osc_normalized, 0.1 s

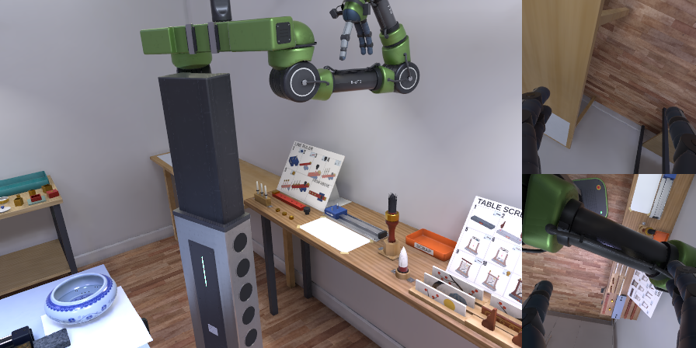R 235 -340 1621, 0 0 -100, 100 0 0, 126, tips 0 -75 146, 12 74 147, -12 74 147. L 425 717 1004, 33 34 -88, -94 6 -33, 126, tips 0 75 145, 12 -74 147, -12 -74 147. Base. Camera -943 -976 1735, 70 63 -34, 64 -76 -9

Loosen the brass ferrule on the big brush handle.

[0.003, -0.001, 0.004, 0.000, 0.000, 0.000, -1.00, 0.000, 0.000, 0.000, 0.000, 0.000, 0.000, 0.000, 0.000, 0.000, -0.001, 0.000, 0.004, 0.000, 0.000, 0.000, -1.00, 0.000, 0.000, 0.000, 0.000, 0.000, 0.000, 0.000, 0.000, 0.000, 0.000, 0.000, 0.000]
